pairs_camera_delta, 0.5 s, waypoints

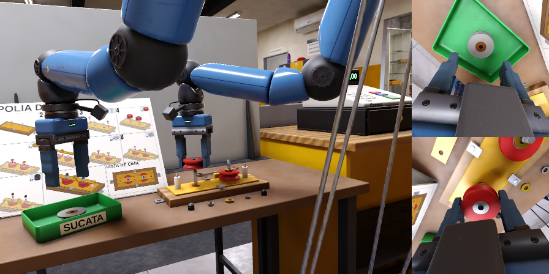R -30 65 789, 6 99 12, 93 -1 -37, 57. L -291 82 639, 5 99 11, 37 -12 92, 70. Base. Camera 245, -5 -99 -12

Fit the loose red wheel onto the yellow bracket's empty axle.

R: position x=+2 y=+29 z=+3 rotation rx=+0.1 ry=+0.0 rz=+0.0 grip=-10 | base forward=+0 left=+0 turn_left=+0.0
